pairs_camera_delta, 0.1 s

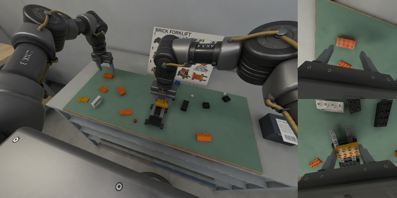R 66 17 612, 0 62 78, 96 23 -18, 62. L -274 -189 784, 1 62 78, 97 19 -16, 78. Base. Head 19 52. Camera 584, 0 -62 -78

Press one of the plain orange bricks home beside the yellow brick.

R: position x=-10 y=+3 z=+6 rotation rx=+0.0 ry=+0.6 rz=+0.8 grip=-9 | L: position x=-5 y=-1 z=+13 rotation rx=+0.2 ry=-0.3 rz=+0.2 | base forward=+0 left=+0 turn_left=+0.0
